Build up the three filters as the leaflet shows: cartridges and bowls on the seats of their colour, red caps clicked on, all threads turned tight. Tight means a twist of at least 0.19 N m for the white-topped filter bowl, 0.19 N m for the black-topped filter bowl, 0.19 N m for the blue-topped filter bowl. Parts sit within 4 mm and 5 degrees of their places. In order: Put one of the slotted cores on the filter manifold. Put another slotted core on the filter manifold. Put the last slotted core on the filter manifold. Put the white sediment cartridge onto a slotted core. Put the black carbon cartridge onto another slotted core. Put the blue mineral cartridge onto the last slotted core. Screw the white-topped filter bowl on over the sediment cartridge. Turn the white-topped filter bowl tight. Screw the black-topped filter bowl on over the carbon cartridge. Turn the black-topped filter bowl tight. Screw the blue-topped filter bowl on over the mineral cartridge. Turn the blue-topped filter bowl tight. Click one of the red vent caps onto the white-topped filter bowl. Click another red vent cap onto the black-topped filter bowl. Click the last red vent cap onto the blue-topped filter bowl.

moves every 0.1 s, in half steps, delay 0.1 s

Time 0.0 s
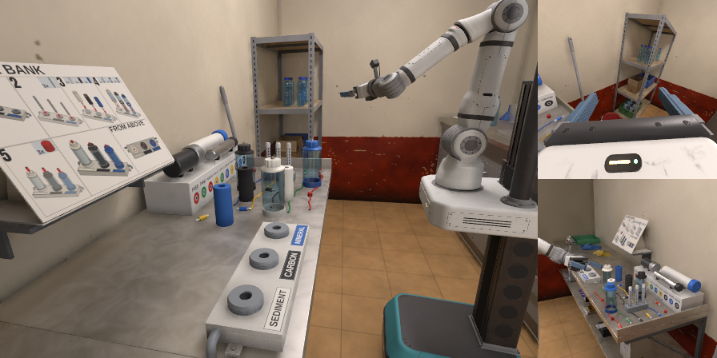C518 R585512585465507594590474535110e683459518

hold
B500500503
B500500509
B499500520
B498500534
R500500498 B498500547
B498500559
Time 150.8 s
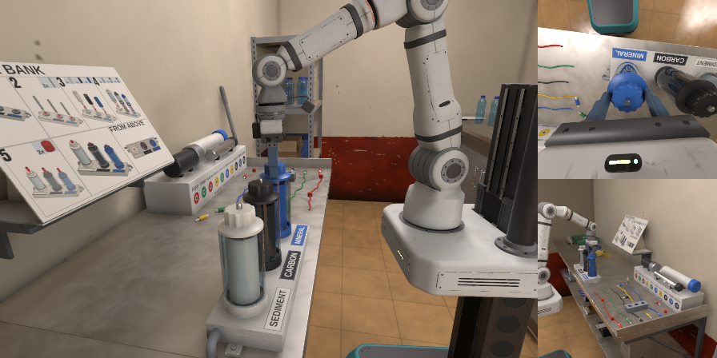C518 R499554430500600500507500400063e585461444

R500500500498388500500
R500500500498386500500
R502498500498386500500
R500500500498388500500
R500500500498388502500
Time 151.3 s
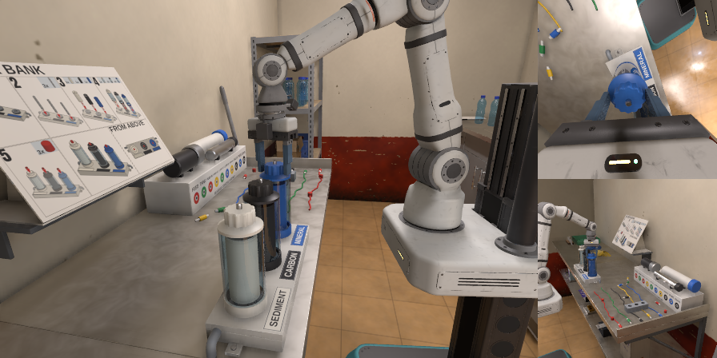C518 R499554430500600500590500456063e585461444

R500500500498388502500
R500500500498386500500
R500500500498386500500
R500500500498388502500
R502498500498388502500
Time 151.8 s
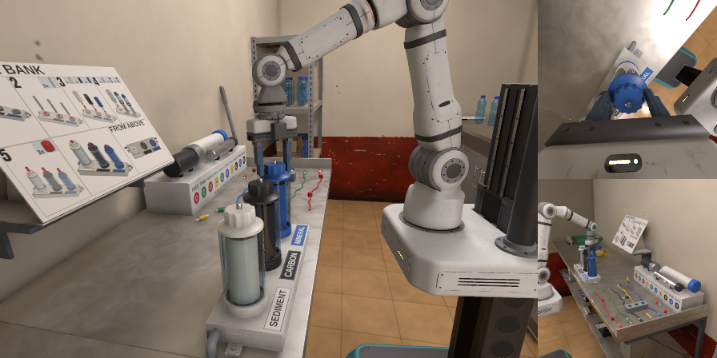C518 R499554430501600500584500555063e584461444

R500500500498388500500
R498500500498394500500
R500500502500432502500
hold
R502500500500496500500
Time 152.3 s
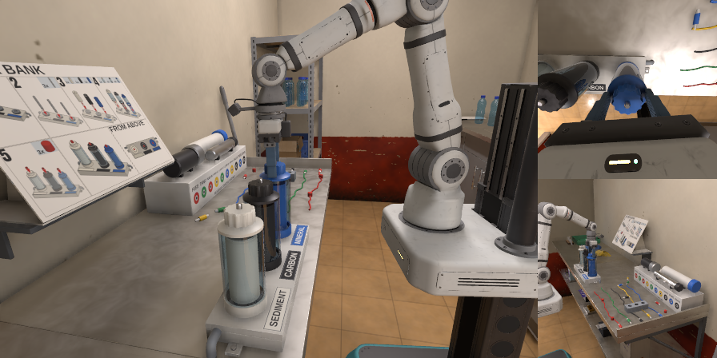C518 R499554430500600500512500599063e585461444

R500500498500500498460
R498500500500502500460
R500500500500502500460
R500500502500500500460
R500502502500500500490
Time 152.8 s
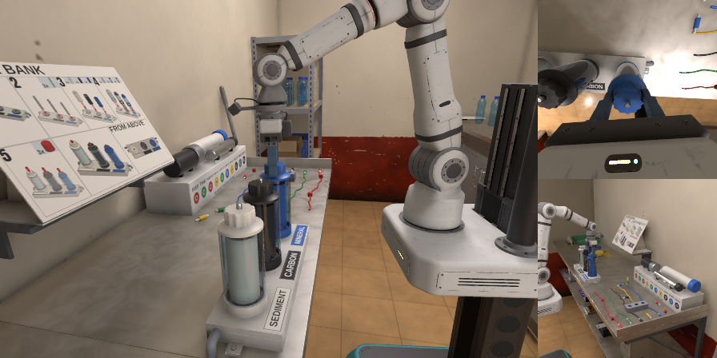C518 R499554430500600500507500600053e585461444

R500502502500500500490
R500502502500508500490
R500502502500546500500
R500502502500588500500
R500502500502610500500
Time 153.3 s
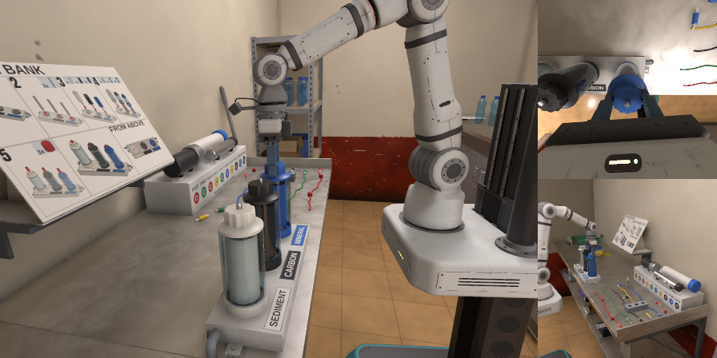C518 R499554430500600500513500599049e585461444

R500502500502614498500
R500502500502612498500
R500502498502612498500
R500502498504614496500
R498502498504614496500
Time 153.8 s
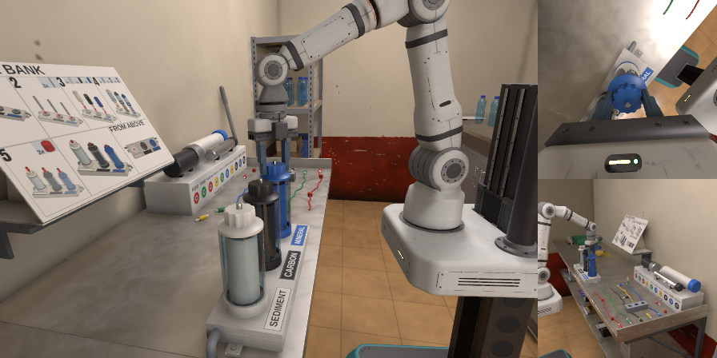C518 R500554430499600499594501535049e585461444

R498502498504614496500
R498502498502614494500
R496502498502614494500
R496502498502612494500
R496502498500612494500
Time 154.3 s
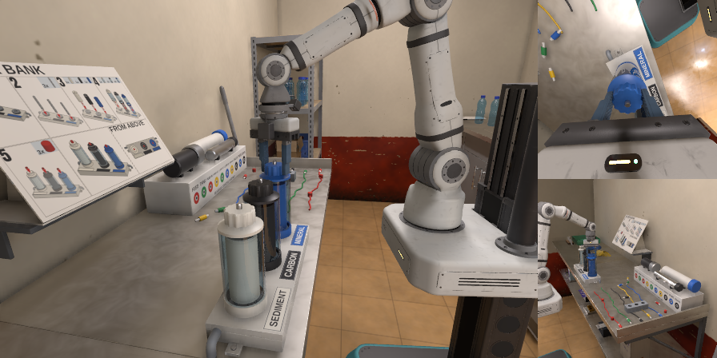C518 R500554430498600500577502437049e586461444

R494502498500614496500
R494502500500614496500
R494502500500614496500
R494502502500614498500
R494502502500614500500
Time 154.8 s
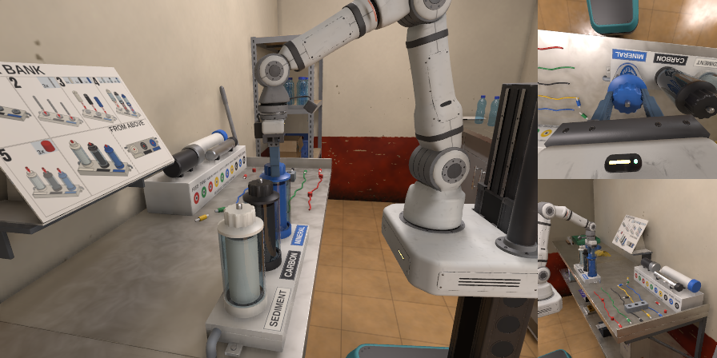C518 R500554430500600501485501401049e585461444

R494502502502614500500
R494502504502614500500
R494502504502614498500
R494502504502614498500
R496502506504612498500
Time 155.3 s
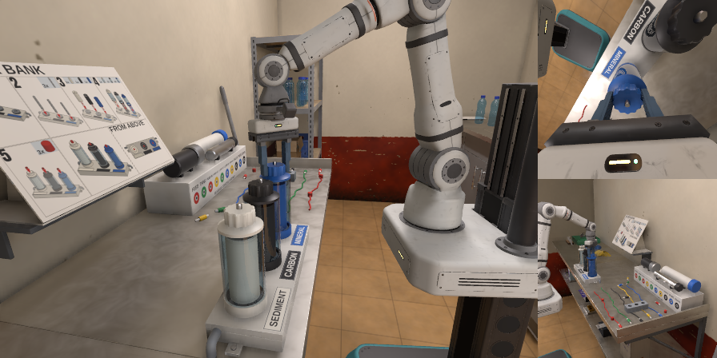C518 R500554429499600499407499462049e585461444

R496502506504612496500
R498502506504614496500
R498502506504614496500
R498502506504614494500
R500502504502606494500
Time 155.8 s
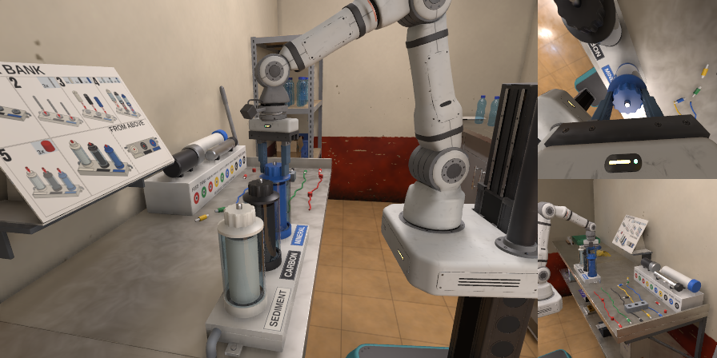C518 R499554429498600499420499560049e586461444

R500502504502568494500
hold
R500502504500504496500
hold
R500502502500500496514
hold
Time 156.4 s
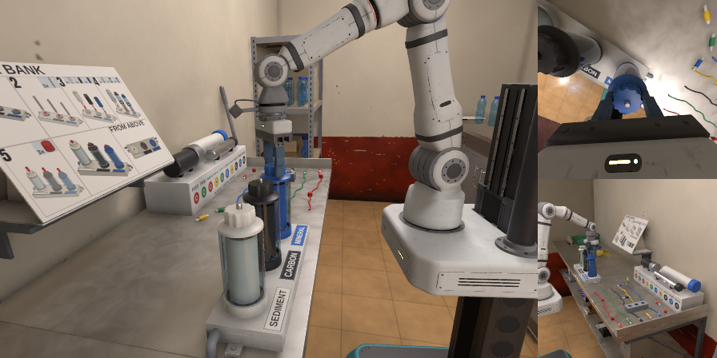C518 R499554430499600500460499591049e585461444

hold
hold
hold
hold
R502500500498492500500
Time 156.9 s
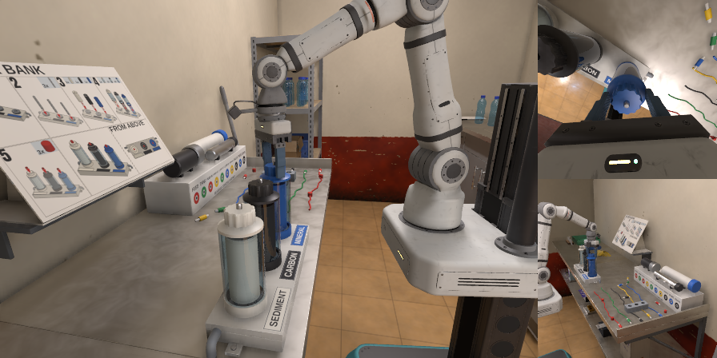C518 R499555430500600500460500591063e584461444

R500500500498454500500
R500500502498414500500
R500500500498392500500
R500500500498388502500
R500500500498388502500
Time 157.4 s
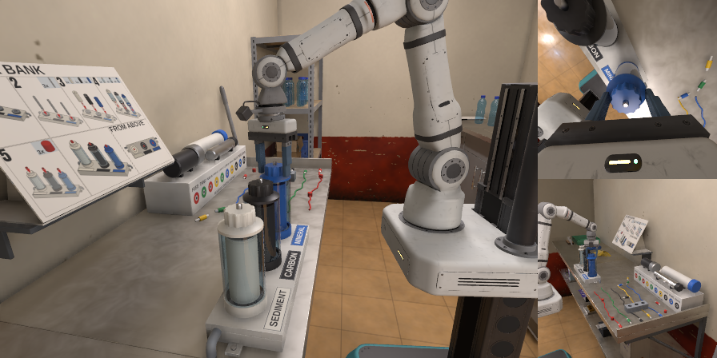C518 R499555430500600500419501559063e584461444

R502498500498394500500
R500500500500432500500
R500500500
R500500500500496500500
R500498500500500500460
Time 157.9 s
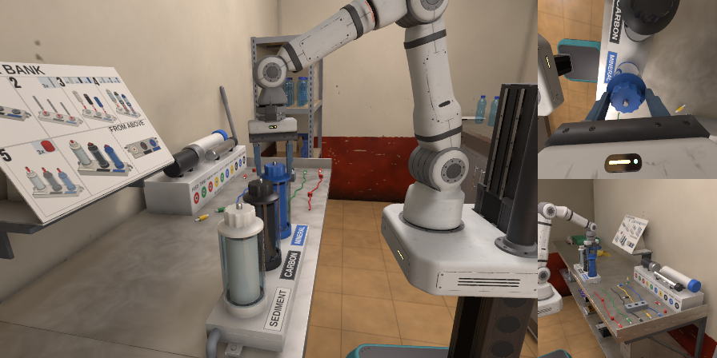C518 R499555430500600500400500491063e584461444

R500500500500500500460
R500500500500502500460
R500500500500502500460
R498502500500500500460
R496502500500500496490
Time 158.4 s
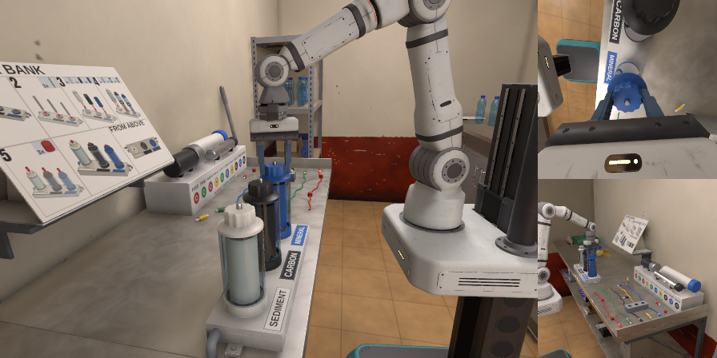C518 R500554430499600500400499492050e585461444

R498502500500506498490
R498502500500540498490
R498502500500574496500
R498502500500592496500
R498502500500596496500
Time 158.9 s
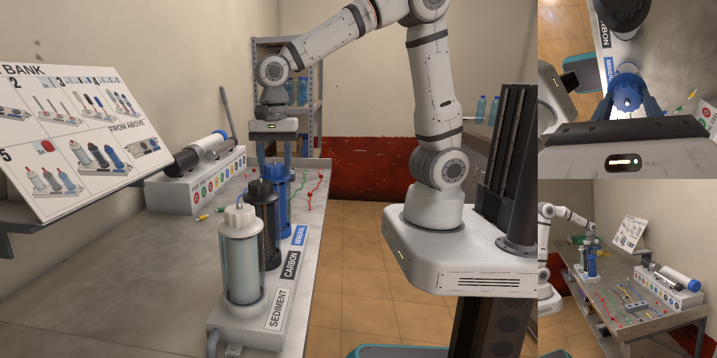C518 R500554430499600500404499526050e585461444

R496502500502598496500
R496502500500592496500
R496502500500560496500
hold
hold
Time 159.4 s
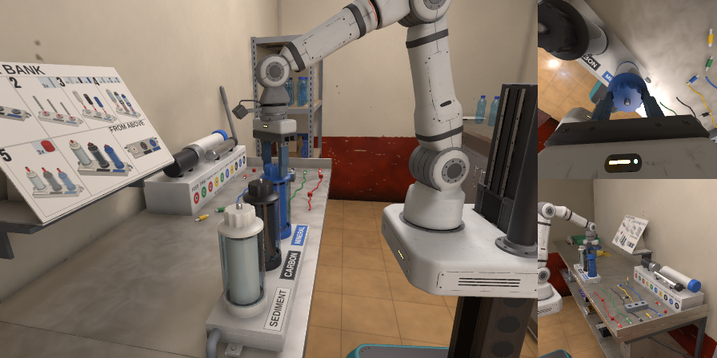C518 R500555430499600500440499580050e585461444

hold
R496502500498508498523
hold
hold
hold
hold
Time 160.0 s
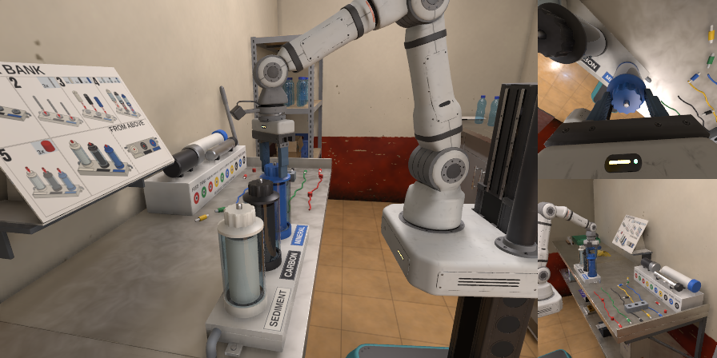C518 R499555430500600500442500581065e584461444

hold
hold
hold
hold
R500478500
R500454504500502500497
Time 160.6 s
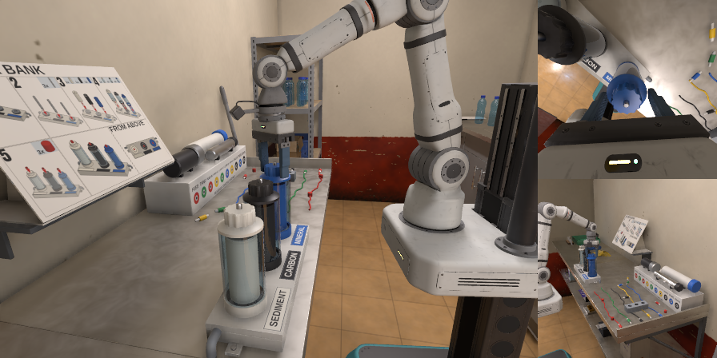C518 R499555430500600500443500582073e584461444

R498438524496506504500
R492440548490512508496
R489460578484520510500
R485484598480524514497
R483502608480528516500
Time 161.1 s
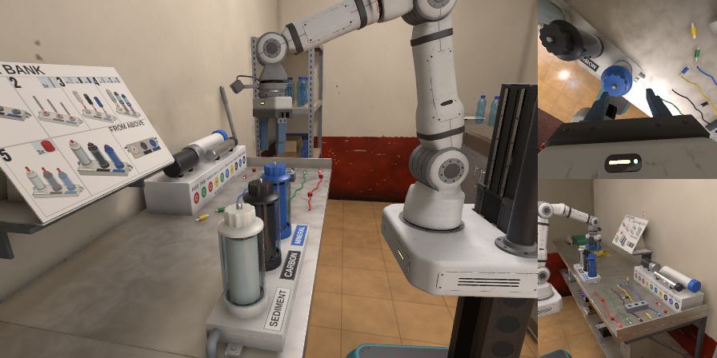C518 R498542440495600493450503587066e591459448

R483510608482528516500
R483518608484528514500
R483524608486528514495
R485528608488528514500
R485530606490526514500
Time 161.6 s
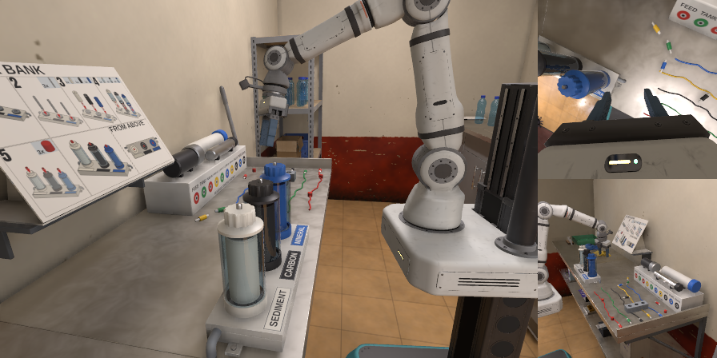C518 R494545469478596480473514595058e591460454

R485534606492524514500
R483536606492524514496
R485536606494526516500
R485536608496526516500
R485536608498524514500
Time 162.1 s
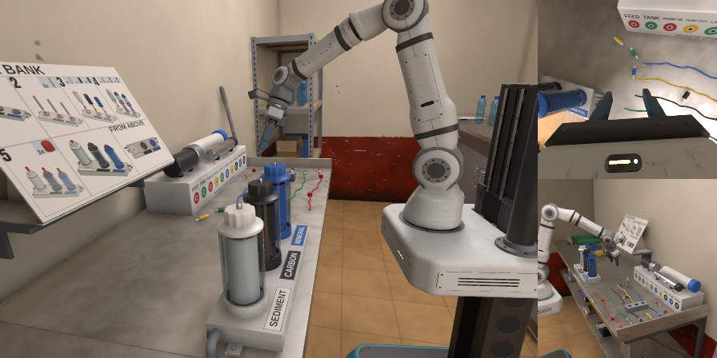C518 R490554498461590479493520598054e584462464

R483536610500522514496
R485536610502522514500
R485536610504522514500
R485536610506522514500
R485536610508520514495
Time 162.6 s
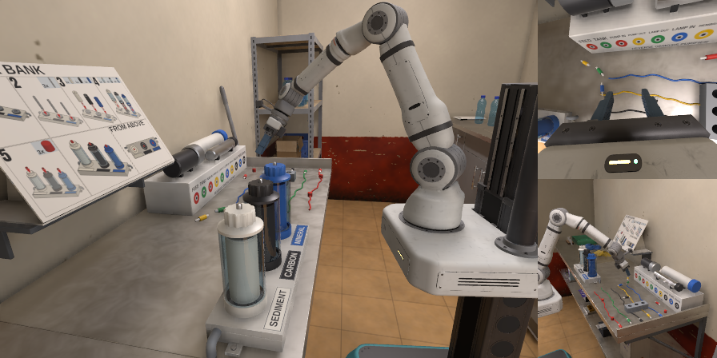C518 R487563524448584487509521597050e577468479

R487536610508520514500
R487536610510520512500
R485536610512520512500
R485534610512520512496
R487534612512518510500
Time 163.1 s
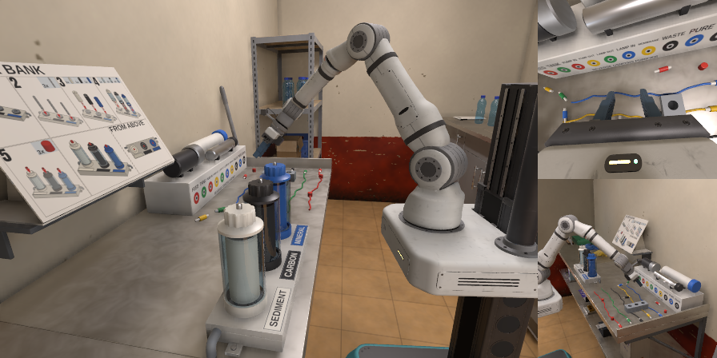C518 R483574557436577505526515595045e571478494

R487536612514518510500
R487536612516518508500
R487534610516518508496
R487532606516518508500
R487530596516516506500
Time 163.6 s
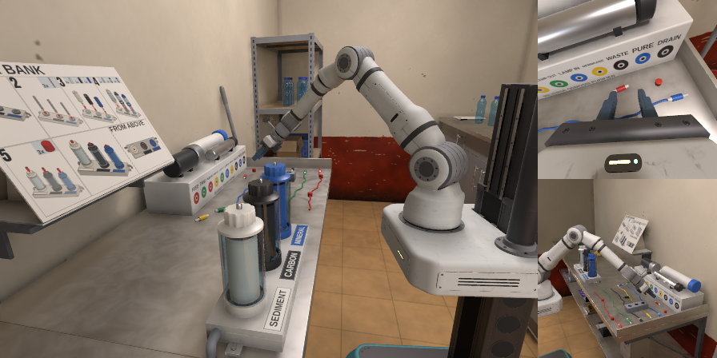C518 R480583587433570525541507591037e565491509

R491522574512512504500
R492512548508508504500
R494504522
hold
R498498500502500500500
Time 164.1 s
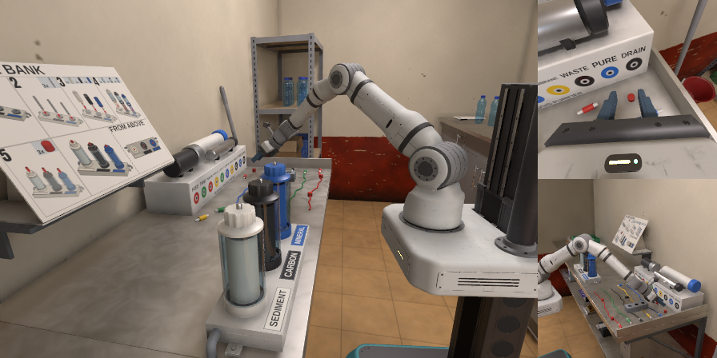C518 R479589604434565537549500587037e562502517

hold
hold
hold
hold
R498514506
R494530514
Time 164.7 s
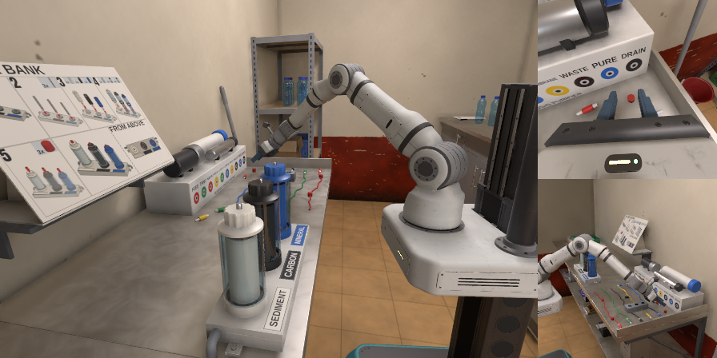C518 R478589604434564538549500587037e562502517

R488548518
R484552514
R486542508
R490528504
R494512502
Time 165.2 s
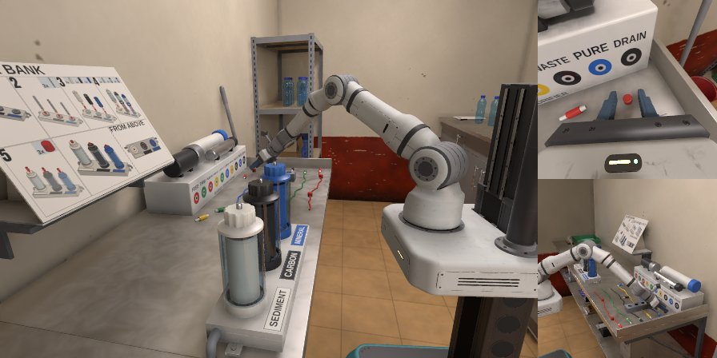C518 R476599607434565538549500587037e559511521

R498506500
hold
R502498500500500500463
hold
hold
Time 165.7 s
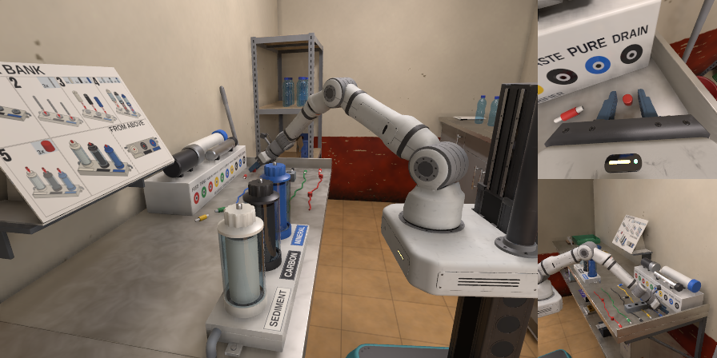C518 R475601608434564538549500587037e558512521

R500500500
hold
hold
hold
hold
R500478496
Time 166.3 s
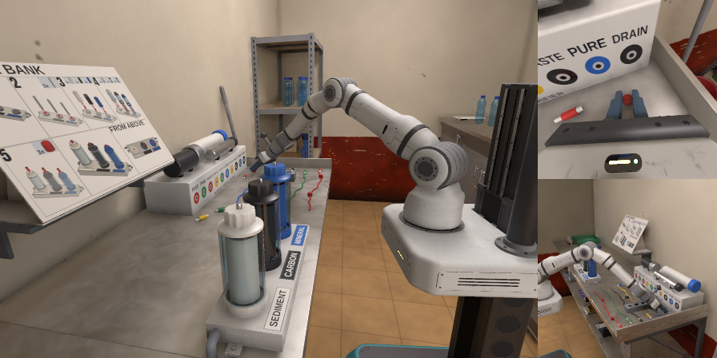C518 R475601608434564538549500587017e558512521

R500458486500498500500
R502450448500490500500
R501458412500480500500
R501466392500476500500
R501470386500476500500
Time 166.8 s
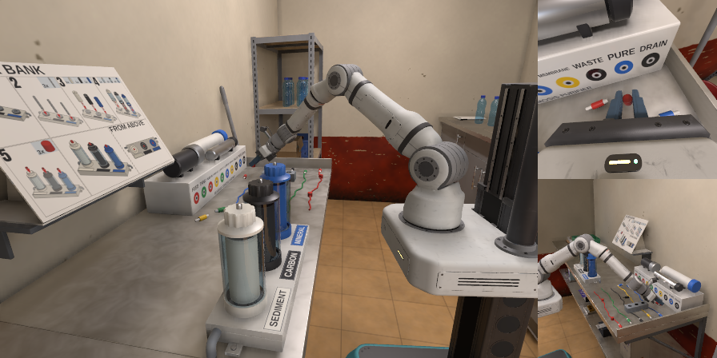C518 R475591595430564532541499591017e560502516

R501470382498474500500
R503470382498474500500
R503472384500474500500
R503472384500476500500
R503470384498476500500
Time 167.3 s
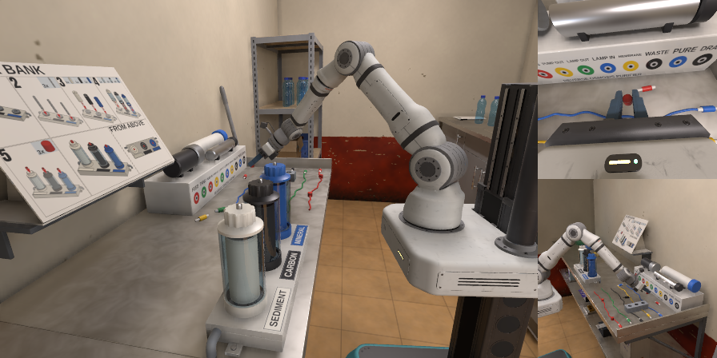C518 R475585567425564517522499598017e564487502

R503470384498474500500
R503470384500474500500
R503472382500474500500
R503470382498474500500
R503470384498474500500
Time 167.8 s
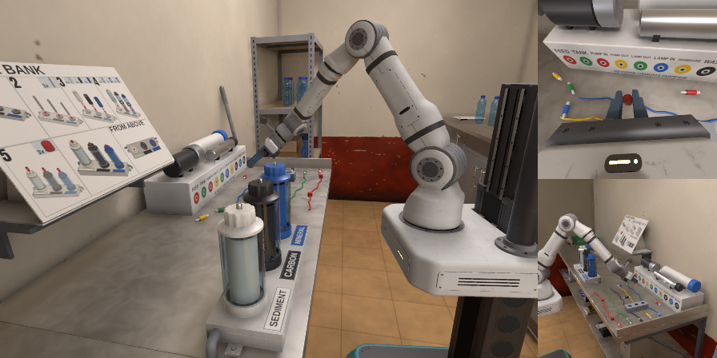C518 R476576533424564499498499600017e569475488

R505472384500474500500
R505472384500476500500
R505470384498476500500
R505470386498474500500
R505472386500474500500
